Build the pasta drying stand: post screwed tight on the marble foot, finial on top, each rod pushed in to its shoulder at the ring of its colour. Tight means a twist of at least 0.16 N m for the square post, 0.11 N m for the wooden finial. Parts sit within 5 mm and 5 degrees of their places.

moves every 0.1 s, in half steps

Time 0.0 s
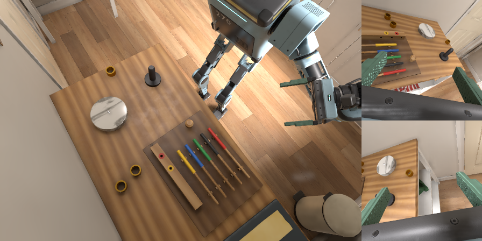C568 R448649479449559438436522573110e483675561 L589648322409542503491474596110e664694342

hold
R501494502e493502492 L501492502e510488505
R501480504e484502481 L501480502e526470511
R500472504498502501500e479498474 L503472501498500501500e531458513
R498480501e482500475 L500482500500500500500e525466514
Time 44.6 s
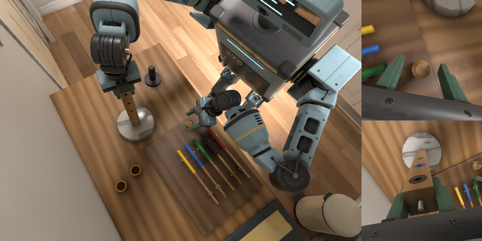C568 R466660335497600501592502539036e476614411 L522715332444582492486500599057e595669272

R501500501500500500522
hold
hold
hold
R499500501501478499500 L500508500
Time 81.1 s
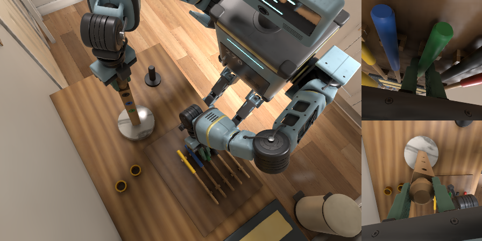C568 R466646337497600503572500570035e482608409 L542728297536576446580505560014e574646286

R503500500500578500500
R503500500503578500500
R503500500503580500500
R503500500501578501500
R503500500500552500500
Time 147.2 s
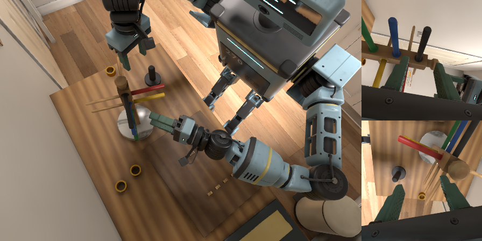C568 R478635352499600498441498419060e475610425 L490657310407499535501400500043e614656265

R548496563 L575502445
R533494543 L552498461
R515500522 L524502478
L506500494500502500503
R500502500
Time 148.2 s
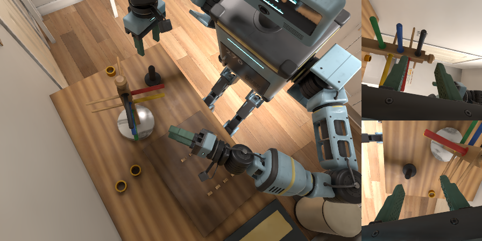C568 R486634363499600499441498419060e474610434 L502657301407499536501400500046e628660264

hold
hold
hold
hold
hold
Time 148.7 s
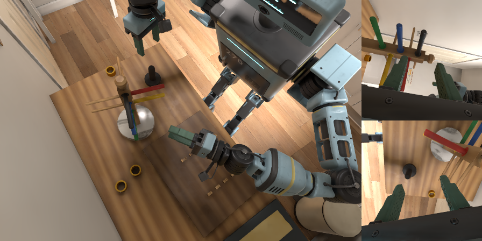C568 R486634362499600499441498419060e474610434 L502657301407499536501400500046e628660264

hold
hold
hold
hold
hold
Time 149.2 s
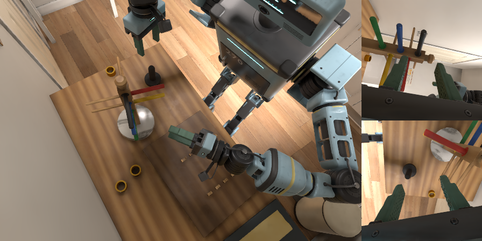C568 R486634362499600499441498419060e474610434 L502657301407499536501400500046e628660264

done
